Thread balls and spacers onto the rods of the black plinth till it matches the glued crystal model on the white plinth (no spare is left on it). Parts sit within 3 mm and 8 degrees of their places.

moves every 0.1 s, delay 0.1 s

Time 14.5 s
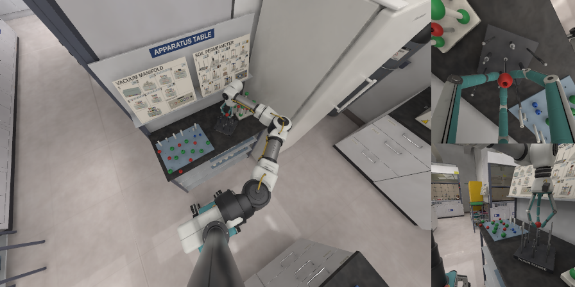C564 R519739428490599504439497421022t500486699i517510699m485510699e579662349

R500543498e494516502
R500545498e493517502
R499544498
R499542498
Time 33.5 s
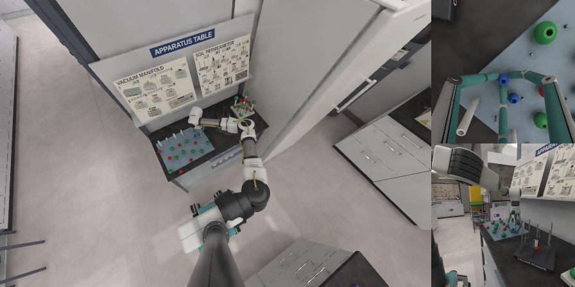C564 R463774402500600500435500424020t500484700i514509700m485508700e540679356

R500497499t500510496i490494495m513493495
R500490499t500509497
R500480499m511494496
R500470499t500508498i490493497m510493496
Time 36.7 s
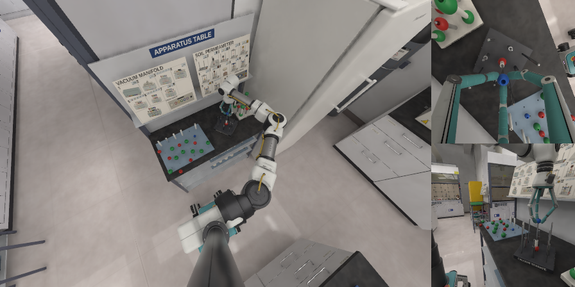C564 R519733427498600497449497414018t500485699i513508699m487508699e572659352

R499515498
R499525498
R500534498
R500539498
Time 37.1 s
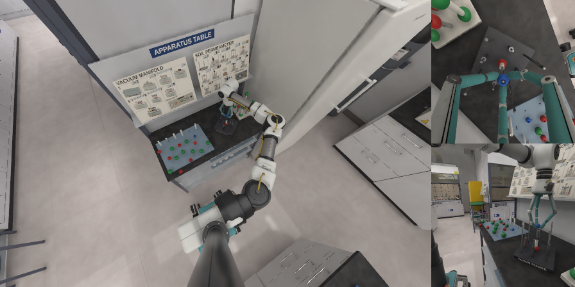C564 R519742427498600497449497414018t500484699i513507699m487507699e571663352

R500537499
R500529499
R499520498
hold
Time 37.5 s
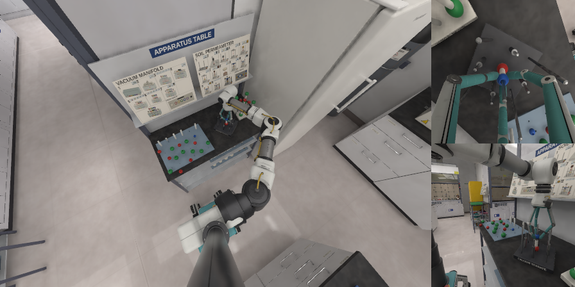C564 R519753427498600497449496414018t500484699i513507699m487507699e570667352

R499503498
hold
hold
R500498498t500507498i493495497m507495497
Rt500502499i498498499m503498499
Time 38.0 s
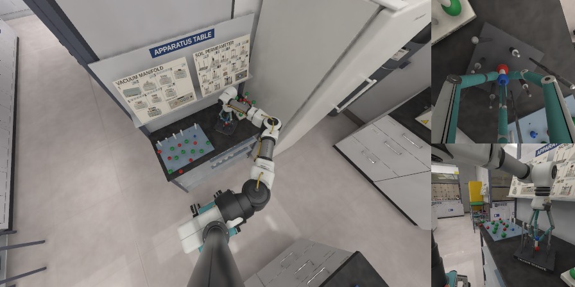C564 R519755427498600497449497414018t500484699i513507699m487507699e570668352

R500497498t500499500i501500500m499500500
R500495499t500499500i501501500m499501500e497496502
R500486499t500498500i501501500m498501500
R500476499t500498500i502501500m498501500
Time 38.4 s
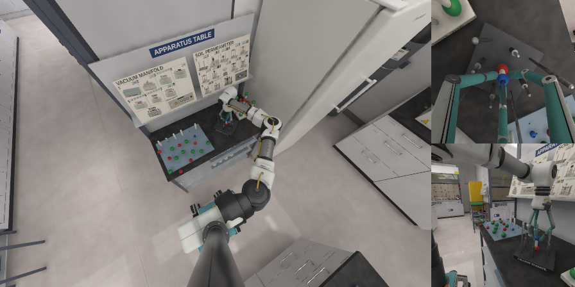C564 R519754427498600497449497414022t500482699i515509699m485508700e570667352

R499461498t500495500i505502500m495503500
R499450498i504502500
R499442498i503502500
R498442497
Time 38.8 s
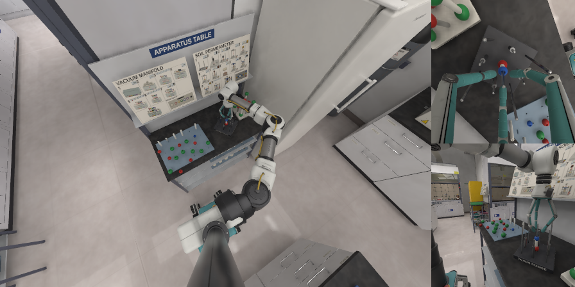C564 R519741427498600498449497414032t500478699i519510699m480511700e572663352

R487449493499502500500e495482502
R473461488500504500500e491484504
R457479483500507500500
R446494478501509500500
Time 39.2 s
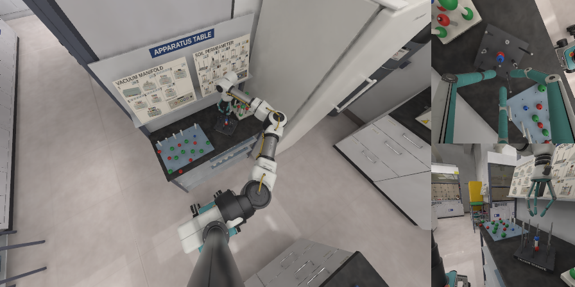C564 R513724425498600498447497416033t500477699i520511699m480511700e571656353

R440503476501511501500
R438507475501511501500
R438507475501511501500e474504507
R438507475501511501500e470503508
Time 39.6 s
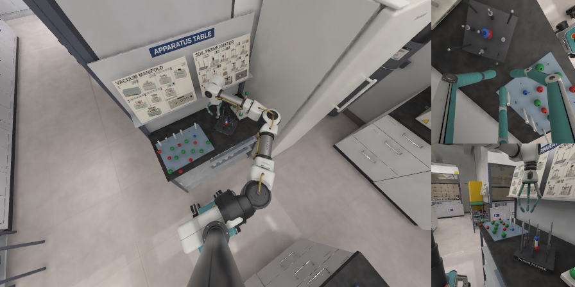C564 R492725417497600499436498423033t500477699i520511699m480511700e564656355

R438507475501512501500e469503507
R439508474501511501500
R439507475501511502500
R439507475502511502500
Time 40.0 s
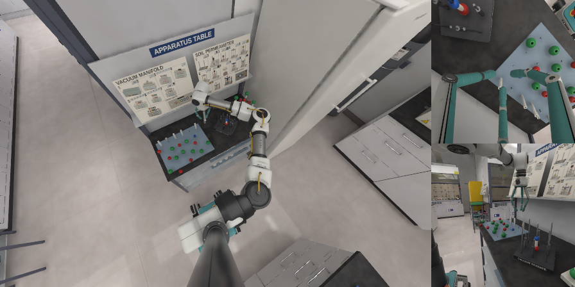C564 R471728409496600501426498433033t500477699i520511699m480511700e553657358

R439508475502512502500
R439509475502512501500e457506502
R439510475502512502500e455505501
R438510475503512502500
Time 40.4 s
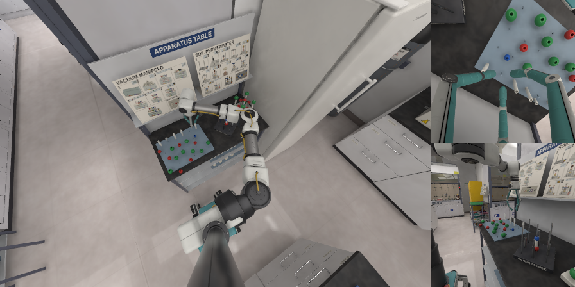C564 R449731401495600504417498444033t500477699i520511699m480511700e538660359

R439512475504513502500
R439512476504514502500
R439513476505514503500
R440515476506514503500e452511488
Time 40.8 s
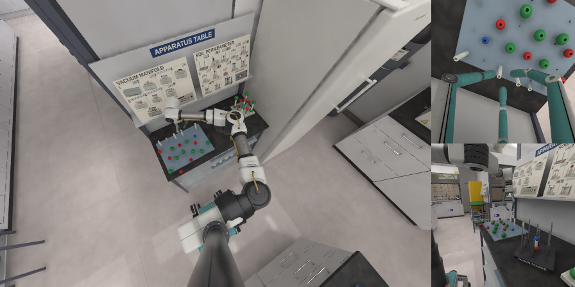C564 R427736393494599509409498459033t500477699i520511699m480511700e521663358

R441517476506515504500e452510486
R441518477506515504500
R444521481506515505500
R449526487505514505500
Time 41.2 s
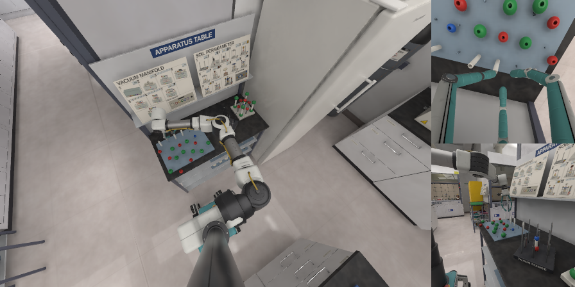C564 R406743386493598517403497476033t500477699i520511699m480511700e504667353

R463533500503511505500
R477537512501507504500
R489535518499505503500
R495527516499503503500
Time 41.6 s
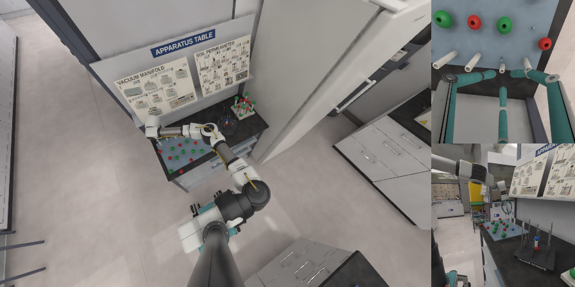C564 R394755387491598520401493489033t500477699i520511699m480511700e490674346

R497515509
R499506502
hold
hold
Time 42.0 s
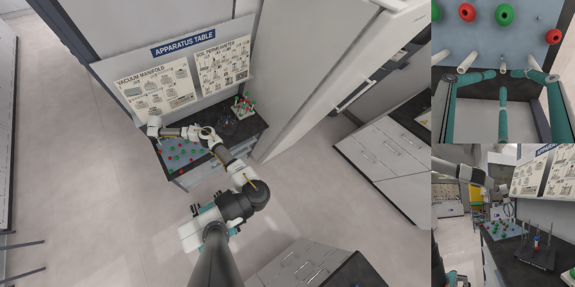C564 R393761390489598519401490491033t500477699i520511699m480511700e486678342

hold
hold
R500508498t500502499i498499499m503498499
R500517497t500506499i492496498m509495498
R501524497t500501500i498499500m502499499
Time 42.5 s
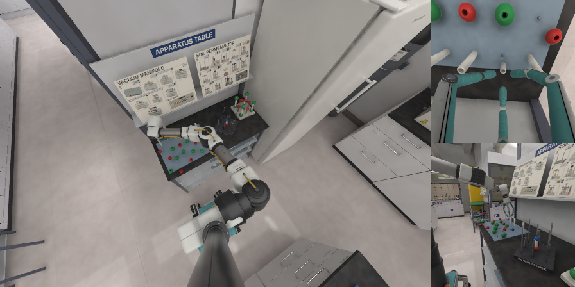C564 R393762390489597519401490491032t500478699i519511699m480511700e486678343

R501524498t500505499i494496499m506497498e493510493
R500516498t500498501i504502501m496502501
Ri503502501
hold
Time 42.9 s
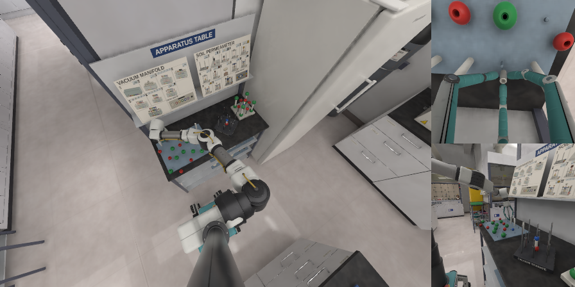C564 R393770390489597519401490491023t500481699i515509698m485509698e485681340

hold
Rt500503500i498499500m502499500
Rt500505500i496498500m504498500
Rt500505500
Rt500505500i496498500m504498500
